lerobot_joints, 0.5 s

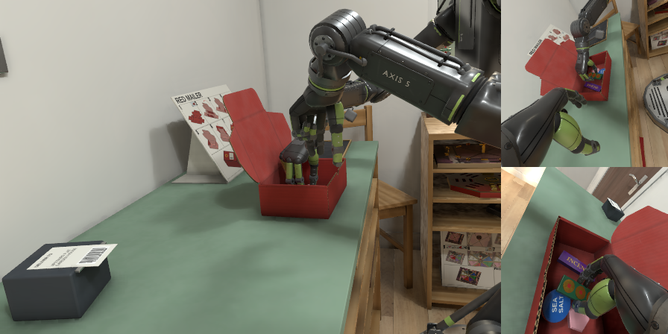R joints 51 18 -74 88 48 -54 7, 462 53 809, 0 -2 -100, 51 86 -2, 29, tips 15 15 125, 24 58 125, 6 60 125, -10 43 56, -22 42 51. L joints 8 51 5 117 82 -89 -34, 377 297 953, -1 -1 -100, -50 87 0, 77, tips 14 -1 124, 24 -93 126, 7 -93 125, -10 -41 66, -21 -39 60. Torso joints 452. Base. Camera 293 1042 1132, 28 -93 -25, -96 -27 -10
{"right_j1.pos": 50.5, "right_j2.pos": 18.0, "right_j3.pos": -74.0, "right_j4.pos": 87.7, "right_j5.pos": 48.5, "right_j6.pos": -54.0, "right_j7.pos": 6.5, "right_grip.pos": 31, "right_thumb_x.pos": 14.7, "right_thumb_y.pos": 14.6, "right_thumb_z.pos": 124.6, "right_index_x.pos": 23.9, "right_index_y.pos": 58.2, "right_index_z.pos": 125.3, "right_middle_x.pos": 6.2, "right_middle_y.pos": 59.6, "right_middle_z.pos": 125.2, "right_ring_x.pos": -9.9, "right_ring_y.pos": 43.0, "right_ring_z.pos": 56.0, "right_little_x.pos": -22.0, "right_little_y.pos": 42.1, "right_little_z.pos": 50.5, "left_j1.pos": 8.5, "left_j2.pos": 51.4, "left_j3.pos": 5.5, "left_j4.pos": 117.0, "left_j5.pos": 82.3, "left_j6.pos": -89.0, "left_j7.pos": -33.9, "left_grip.pos": 80, "left_thumb_x.pos": 14.5, "left_thumb_y.pos": -0.6, "left_thumb_z.pos": 124.4, "left_index_x.pos": 23.7, "left_index_y.pos": -92.8, "left_index_z.pos": 125.8, "left_middle_x.pos": 6.6, "left_middle_y.pos": -93.0, "left_middle_z.pos": 125.1, "left_ring_x.pos": -9.6, "left_ring_y.pos": -40.7, "left_ring_z.pos": 65.9, "left_little_x.pos": -21.2, "left_little_y.pos": -39.2, "left_little_z.pos": 59.6, "t1.pos": 451.5, "forward.pos": 0.0, "left.pos": 0.0, "turn_left.pos": 0.0}

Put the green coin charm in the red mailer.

{"right_j1.pos": 50.8, "right_j2.pos": 16.7, "right_j3.pos": -73.7, "right_j4.pos": 85.6, "right_j5.pos": 49.1, "right_j6.pos": -53.1, "right_j7.pos": 5.5, "right_grip.pos": 15, "right_thumb_x.pos": 16.6, "right_thumb_y.pos": 32.9, "right_thumb_z.pos": 122.3, "right_index_x.pos": 22.6, "right_index_y.pos": 51.4, "right_index_z.pos": 123.0, "right_middle_x.pos": 5.5, "right_middle_y.pos": 54.2, "right_middle_z.pos": 122.1, "right_ring_x.pos": -10.1, "right_ring_y.pos": 42.8, "right_ring_z.pos": 55.9, "right_little_x.pos": -21.3, "right_little_y.pos": 41.2, "right_little_z.pos": 50.9, "left_j1.pos": 8.3, "left_j2.pos": 51.4, "left_j3.pos": 5.7, "left_j4.pos": 117.3, "left_j5.pos": 82.4, "left_j6.pos": -89.1, "left_j7.pos": -33.7, "left_grip.pos": 80, "left_thumb_x.pos": 15.1, "left_thumb_y.pos": 0.2, "left_thumb_z.pos": 124.5, "left_index_x.pos": 24.0, "left_index_y.pos": -93.1, "left_index_z.pos": 125.6, "left_middle_x.pos": 6.6, "left_middle_y.pos": -93.0, "left_middle_z.pos": 125.1, "left_ring_x.pos": -9.6, "left_ring_y.pos": -40.7, "left_ring_z.pos": 65.2, "left_little_x.pos": -20.9, "left_little_y.pos": -39.2, "left_little_z.pos": 59.7, "t1.pos": 451.3, "forward.pos": 0.1, "left.pos": 0.0, "turn_left.pos": 0.0}
